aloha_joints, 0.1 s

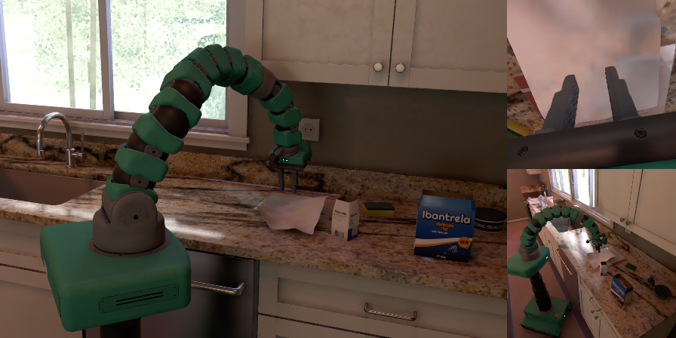R joints 3 13 -23 18 43 19 -34, 606 257 114, 12 11 -99, -69 73 -1, 30. Torso joints 422. Camera -260 -1191 619, 44 86 -26, 89 -45 3
[0.058, 0.233, -0.407, 0.308, 0.759, 0.327, -0.592, 0.28, 0.422]

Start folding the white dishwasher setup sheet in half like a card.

[0.140, 0.285, -0.443, 0.244, 0.614, 0.367, -0.420, 0.28, 0.423]
